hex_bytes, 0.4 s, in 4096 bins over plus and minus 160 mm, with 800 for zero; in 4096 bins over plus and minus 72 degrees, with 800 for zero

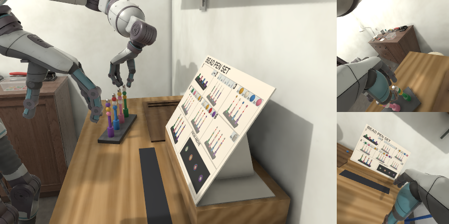R -226 193 499, 0 100 0, 100 0 -1, 119, tips 21 -14 152, 30 130 154, 6 130 155. L -205 298 1124, -1 100 0, 95 1 -32, 24, tips 21 -36 153, 34 -80 154, 9 -80 154. Base. Camera 482, 0 37 93, 100 1 0

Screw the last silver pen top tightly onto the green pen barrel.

8008008008008008000008008008008008008008008008009E270B4EF7F8802801CC5800800800800800800800800800800800800
